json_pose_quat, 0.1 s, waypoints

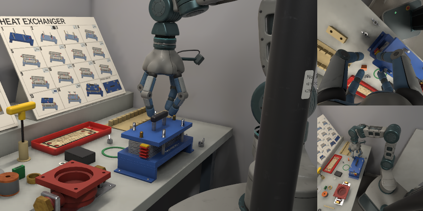R 483 35 108, 0 0 -100, -46 89 0, 61, tips 0 -36 158, 36 0 157, 0 44 159, -36 0 157. Base. Camera -356 491 369, 85 -46 -26, -46 -89 5
{"arm": {"position": [0.483, 0.035, 0.108], "rotation": [0.000, 0.236, -0.972, -0.002], "gripper": 0.061, "thumb": [0.000, -0.036, 0.158], "index": [0.036, 0.000, 0.157], "middle": [0.000, 0.044, 0.159], "ring": [-0.036, 0.000, 0.157]}, "base": [0.000, 0.000, 0.000]}

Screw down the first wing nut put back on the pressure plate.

{"arm": {"position": [0.470, 0.022, 0.107], "rotation": [0.000, 0.230, -0.973, 0.000], "gripper": 0.053, "middle": [0.000, 0.036, 0.158]}, "base": [0.000, 0.000, -0.001]}
